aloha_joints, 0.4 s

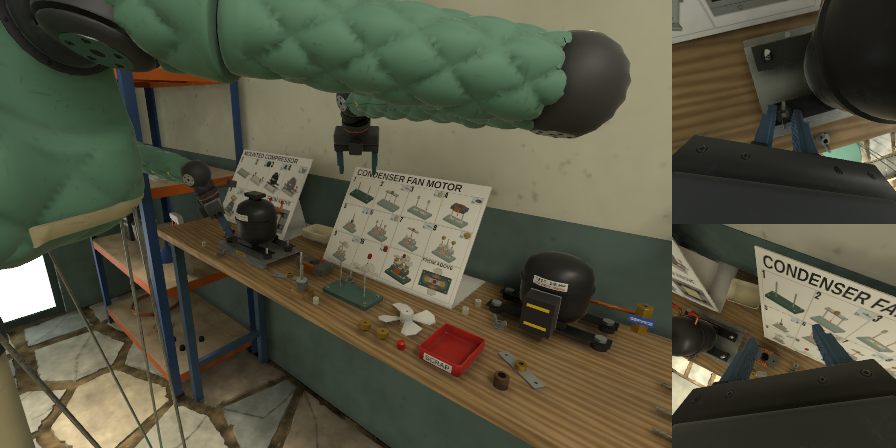R joints 65 67 -74 128 -121 68 42, 681 -275 284, 45 18 -88, 36 -93 0, 76. L joints 60 54 -94 121 -135 57 37, 613 158 53, 29 -25 -93, -66 -75 0, 22. Torso joints 822. Base. Camera -228 -720 459, 83 47 -31, 49 -87 0
[1.039, 0.939, -1.646, 2.119, -2.363, 0.996, 0.646, 0.20, 1.133, 1.165, -1.292, 2.236, -2.117, 1.187, 0.738, 0.69, 0.822, 0.000, 0.000, 0.000]

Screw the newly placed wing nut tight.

[1.046, 0.941, -1.652, 2.117, -2.347, 0.986, 0.610, 0.00, 1.133, 1.165, -1.292, 2.237, -2.117, 1.187, 0.738, 0.69, 0.822, 0.000, 0.000, 0.001]
